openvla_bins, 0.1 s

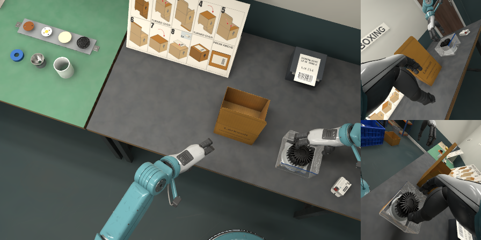R 421 92 1173, 0 38 92, -95 -28 12, 70, tips 15 4 124, 21 89 125, 4 89 125. L 57 117 1129, 24 12 96, -73 67 10, 78, tips 15 0 124, 21 -93 125, 4 -93 125. Base. Camera 2102, 0 -32 -95

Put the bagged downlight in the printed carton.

131 129 129 129 122 115 186 128 128 128 128 128 128 128 128 128 128 128 128 128 128 128 208 128 128 128 128 128 128 128 128 128 128 128 128
